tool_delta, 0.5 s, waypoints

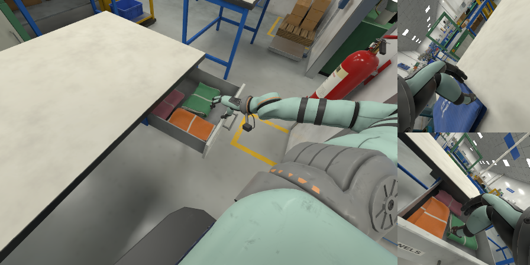R 136 483 429, -26 94 20, -75 -33 58, 42, tips 13 13 104, 17 68 105, 3 66 106. L -526 306 -37, -11 98 13, 67 17 -72, 38, tips 13 -14 104, 18 -64 105, 4 -65 105. Base. Head -43 49. Camera 1308, 10 83 56, 99 -12 0

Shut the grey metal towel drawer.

R499459496477496508484t500507500i500490500m500489500 L500500500500500500501t500500500i500500500m500499500 B500500500 E500500
